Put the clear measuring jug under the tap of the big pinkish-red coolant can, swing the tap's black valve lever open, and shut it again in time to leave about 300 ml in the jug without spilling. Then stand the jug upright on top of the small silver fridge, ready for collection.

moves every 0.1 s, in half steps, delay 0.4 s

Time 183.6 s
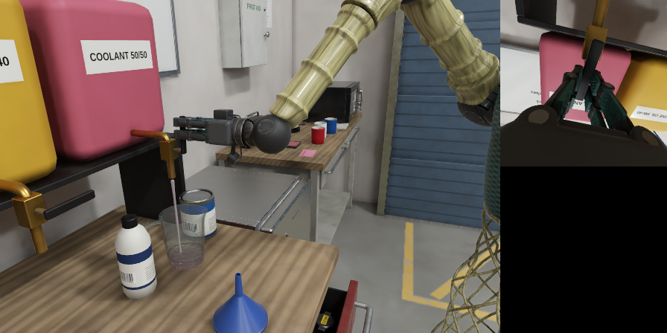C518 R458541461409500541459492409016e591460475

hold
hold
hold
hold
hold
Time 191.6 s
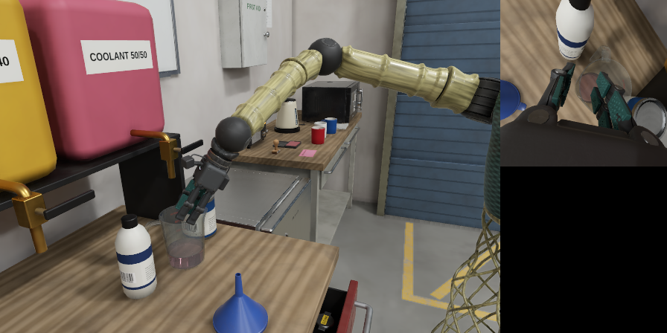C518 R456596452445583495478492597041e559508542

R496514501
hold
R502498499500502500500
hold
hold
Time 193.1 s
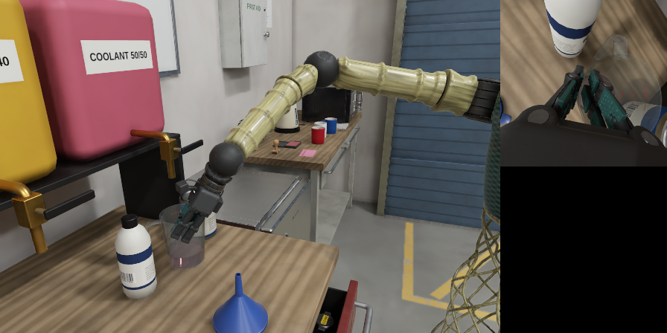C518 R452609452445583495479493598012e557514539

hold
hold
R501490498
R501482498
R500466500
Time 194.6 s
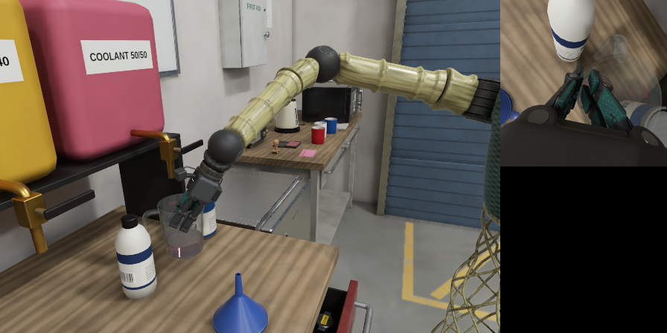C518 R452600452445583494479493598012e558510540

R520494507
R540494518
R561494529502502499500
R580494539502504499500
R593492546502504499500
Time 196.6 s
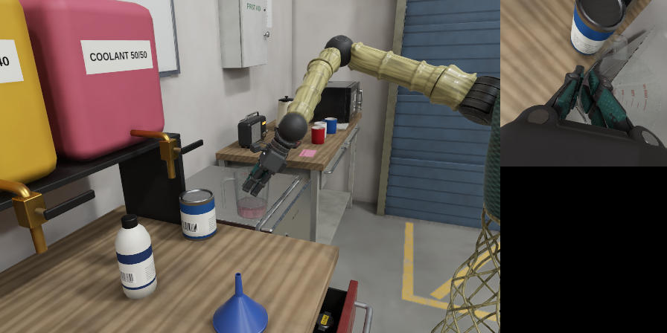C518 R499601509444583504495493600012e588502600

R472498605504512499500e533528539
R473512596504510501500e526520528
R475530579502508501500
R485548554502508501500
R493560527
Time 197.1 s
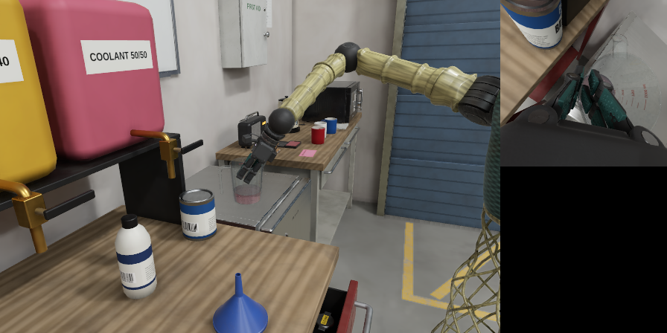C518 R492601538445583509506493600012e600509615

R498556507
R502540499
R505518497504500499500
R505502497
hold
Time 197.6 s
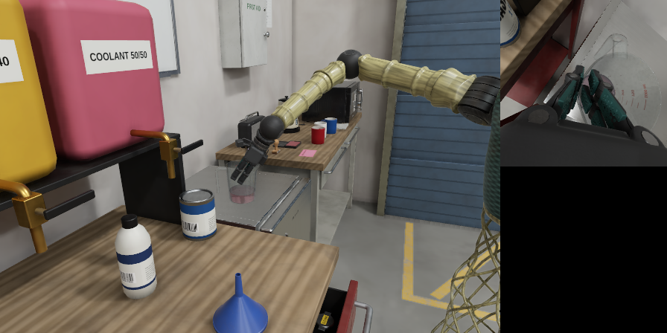C518 R486612557445583513513493599012e603516619

hold
R503496497
R503500497
R503504497
R504506499
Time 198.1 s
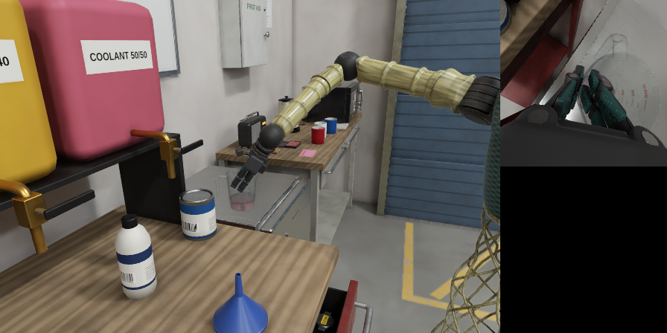C518 R486619557446583514513492599012e601517618

R502506499
R501504498
R501504498
R503494497
hold
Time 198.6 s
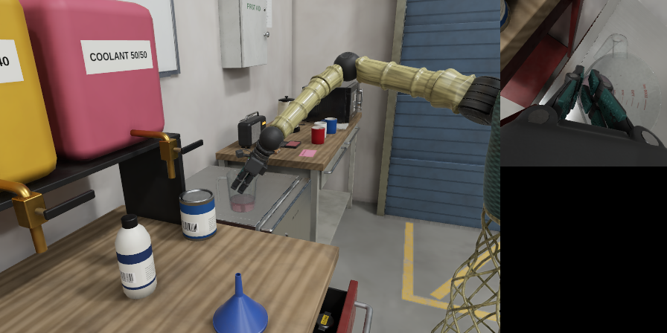C518 R486621557446583514513492599012e600517617

R500494500502500499500
hold
hold
hold
R501496498502500501536
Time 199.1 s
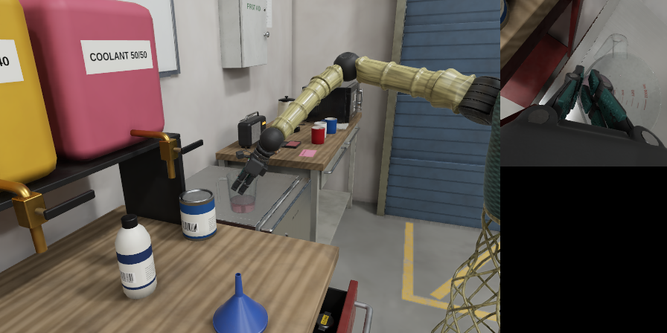C518 R486621557446583514513492599011e600517617

R501500498500500500500
R502500499
hold
hold
hold
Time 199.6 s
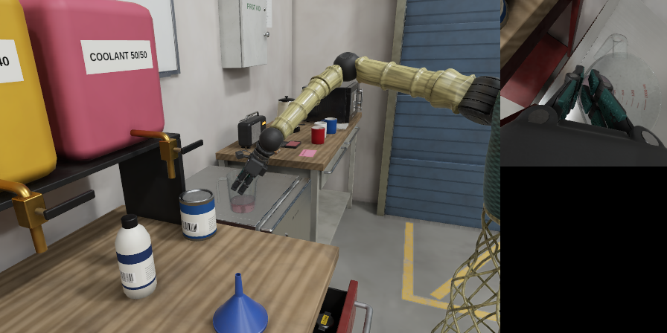C518 R486621557446583514513492599012e600518617

hold
hold
R505486497500500500540
R509470496500500500540
R517446493500502500540
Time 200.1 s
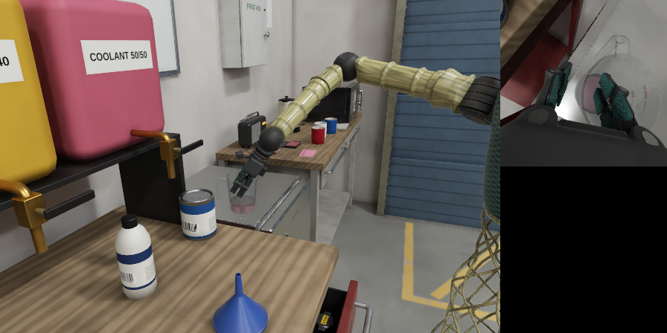C518 R486622557446583514513492599051e599517617

R523426486501502502540
R519422454501500504523
R512434420501500504500
R499460395502502506500
R492484382500504506500
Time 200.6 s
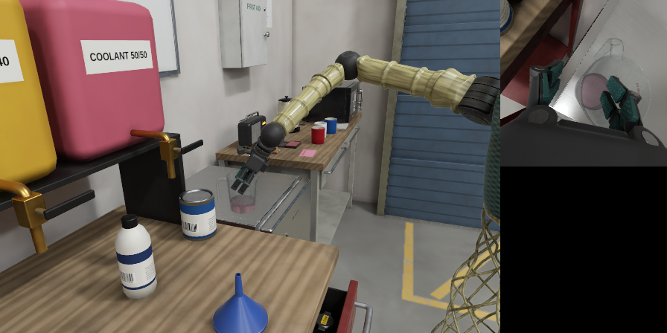C518 R489613556446583514514492599102e604515620

R490494376500504508500
R489492379500502508500
R486492382500502508500e434484416
R481494381498502509500
R475494380498502509500
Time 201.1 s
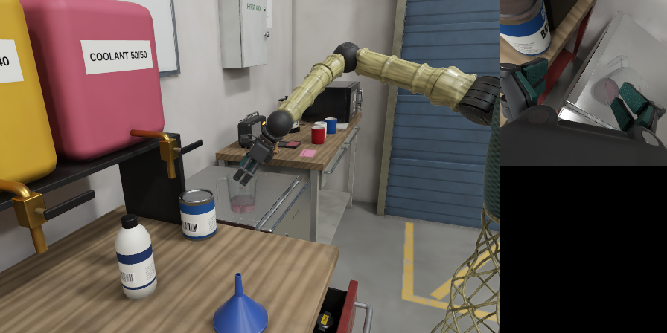C518 R490602536442580515515493599112e595507610

R470492384500502508500
R463492384501502510500
R456492387501502510500
R451492391498502509500
R447492394498502509500
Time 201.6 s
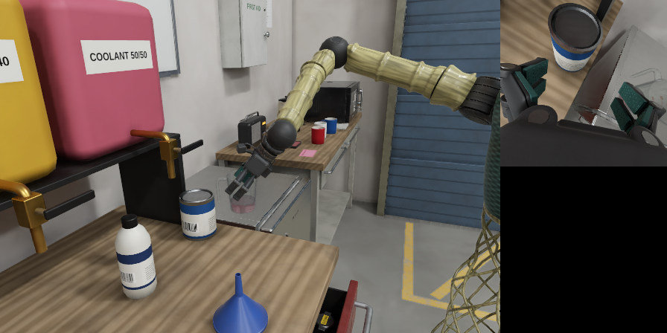C518 R485600504437576516519494598112e577502586

R444492397499502511500
R442492397501502510500
R438492398501502510500
R434492399499502511500
R431492404499502511500
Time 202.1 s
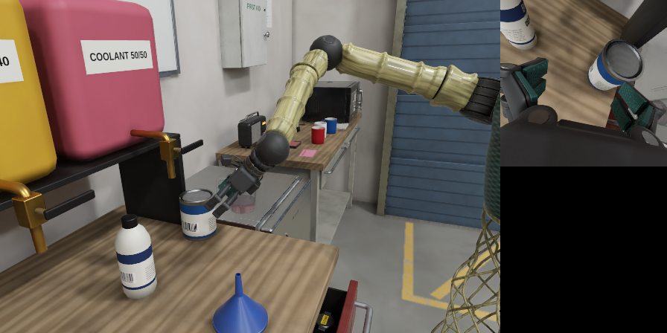C518 R473598474431570518522496598112e564503557

R431490409501502510500
R436492415500502508500
R446494429500502508500
R461494452500500506500
R474494474499500504500
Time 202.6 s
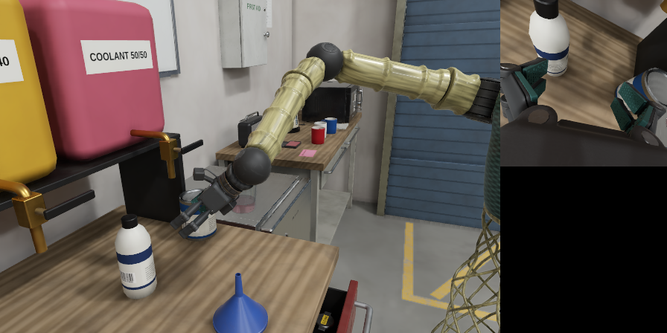C518 R455597446426564520525498597112e557509527

R485494491
hold
R501500502501498502500
hold
hold
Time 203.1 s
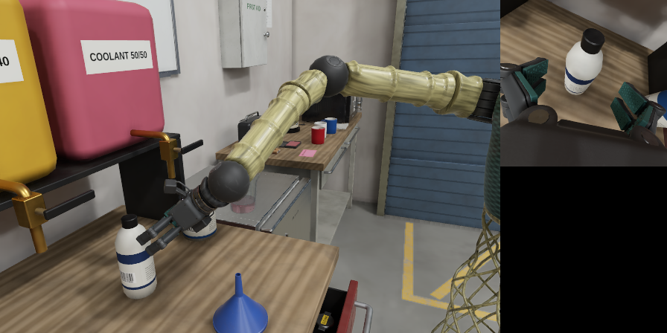C518 R443596430424561522527499596112e555517506

hold
hold
hold
R501500502
hold
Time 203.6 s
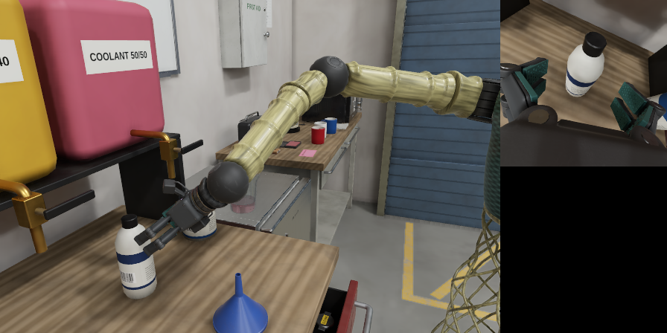C518 R442595429423560521526500597112e555517506

hold
R500500500
hold
R496502501
R490506503
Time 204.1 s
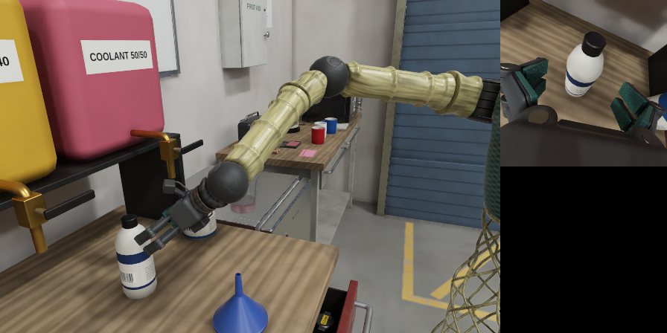C518 R442596430423560521526500597112e555517506

R483516505
R471526508
R461532510
R456534512
R457532511
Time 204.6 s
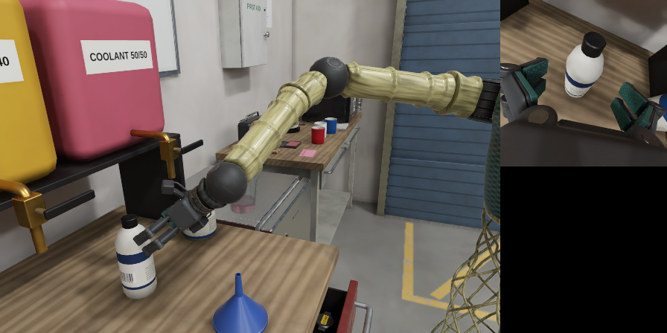C518 R441596430423560521526500597112e555518506

R461532510
R467526509
R477520506
R488510501
hold
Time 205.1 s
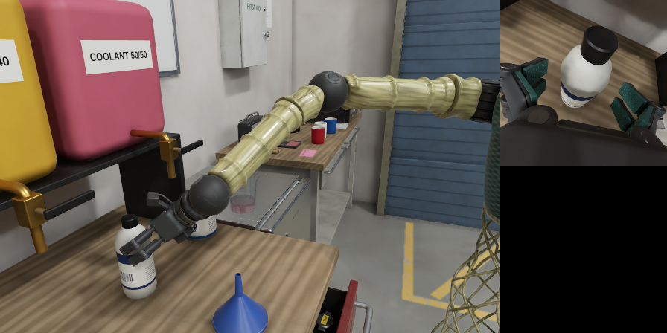C518 R431605433423560521526499596112e554529501

R500498500
hold
hold
R500500500500500500466
hold
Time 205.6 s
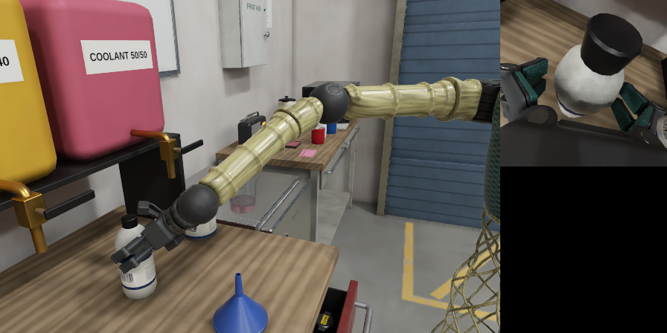C518 R425609434423560521526500597112e554535497

hold
hold
hold
R500500500
R500500500500500500496
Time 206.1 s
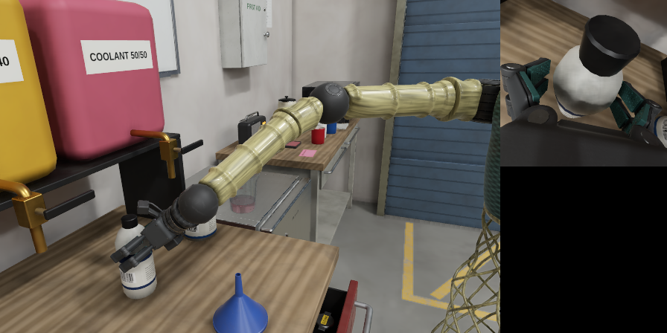C518 R425609434423560521526500597086e554535497

hold
hold
hold
hold
R501490502
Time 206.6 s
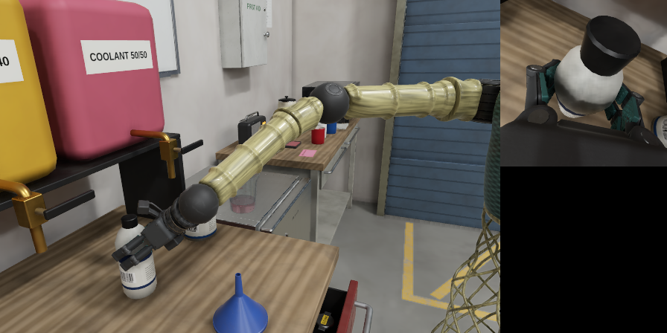C518 R425609434423560521526500597081e554535497

R506480507
R519472526
R536470544
R547474562
R551484569
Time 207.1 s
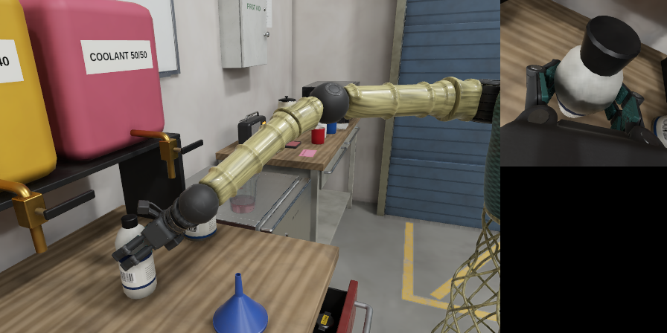C518 R425609434423560521526500597081e554535498

R550492572
R549496570500502500500
R545502561
R540510549
R524516529
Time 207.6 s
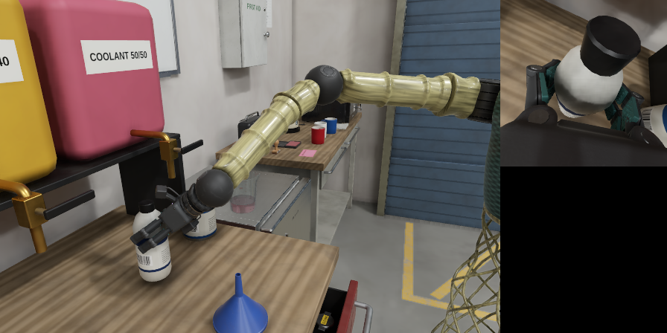C518 R434605447423560521526500597081e554523516

R509514510
R504508501
hold
hold
hold
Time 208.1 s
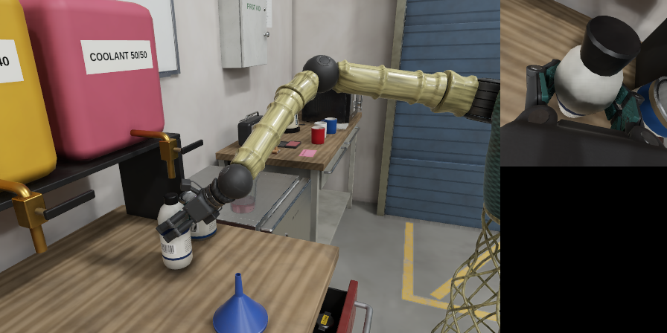C518 R445608461423560521526500596081e555517532

R502496499
hold
hold
hold
R500500500500500500531
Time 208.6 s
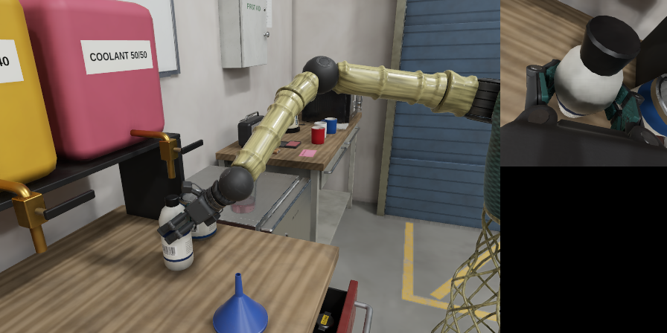C518 R445609462423560521527500596081e555518532

hold
hold
hold
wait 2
R502498499
R507494496
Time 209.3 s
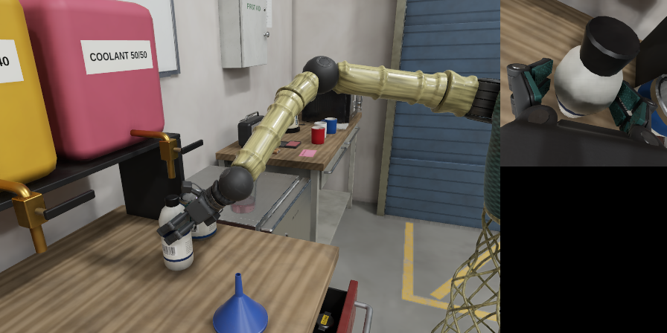C518 R445609462423560521527500596112e555518532

R515490494
R530478490
R546464488
R562450484
R571442479
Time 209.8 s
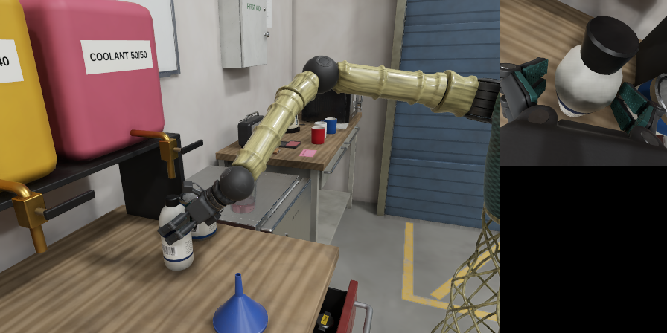C518 R446609461423560521526500596112e555518532

R571444479
R561452482
R544466486
R527480491
R514490496
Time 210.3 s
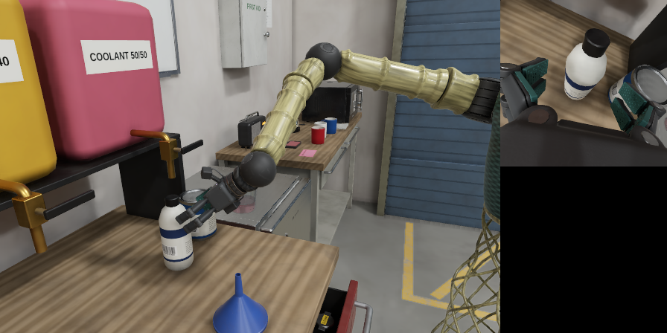C518 R461597457423560521526500597112e558508537

hold
hold
hold
hold
R499500498
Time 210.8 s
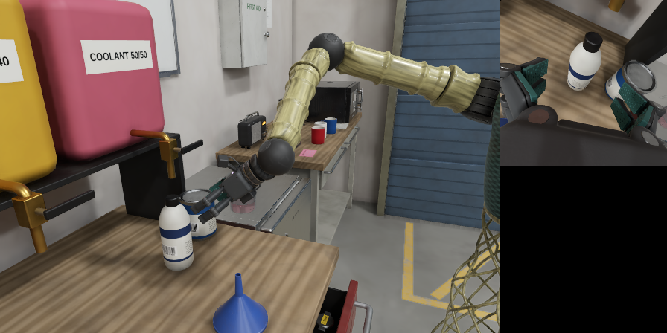C518 R469591455423560521526500596112e560501539

R501500496
R501500498
hold
hold
hold
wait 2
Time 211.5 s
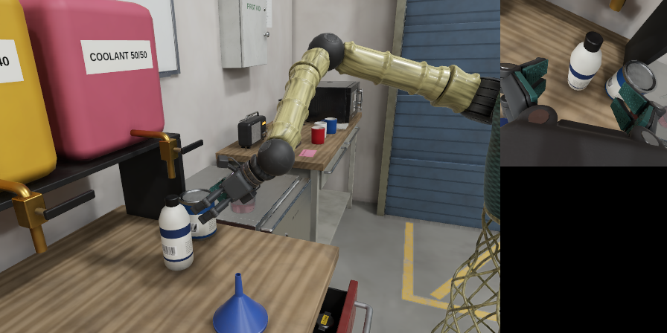C518 R469591455423560521527500596112e560501538

hold
hold
hold
hold
hold
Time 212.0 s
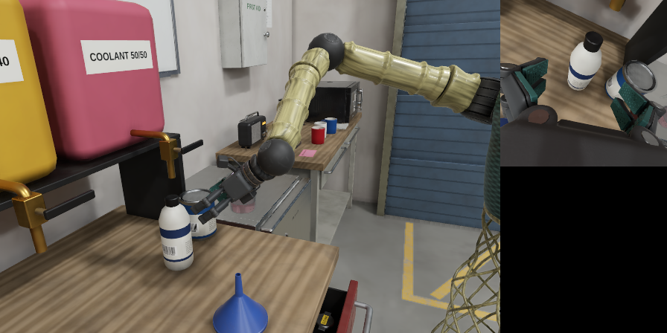C518 R469591455423560521527500596112e560501538

hold
hold
hold
hold
hold
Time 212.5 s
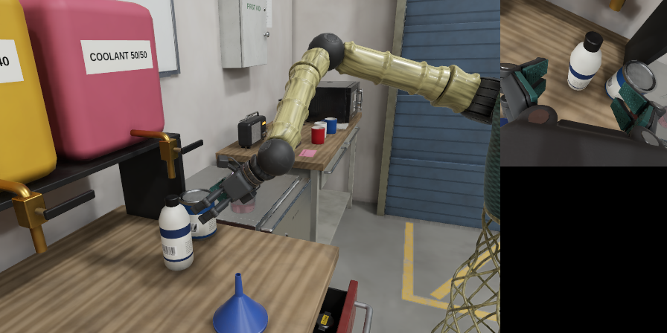C518 R469591455423560521527500596112e560501538

done
